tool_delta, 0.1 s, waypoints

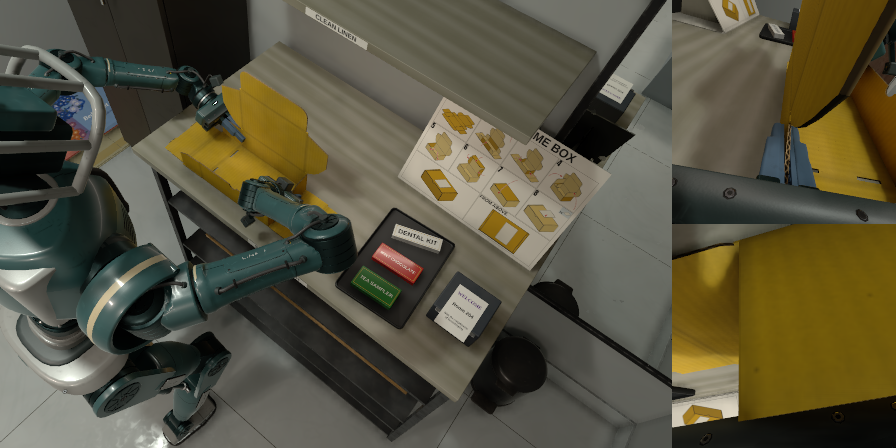R -7 1065 719, 41 75 52, -79 1 61, 6. L -153 1050 895, 75 33 -58, -61 -1 -79, 3. Base. Camera 1095, 8 85 51, 100 -9 0

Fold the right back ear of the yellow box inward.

R502502501500500502494 L498500500500500500497 B500500500
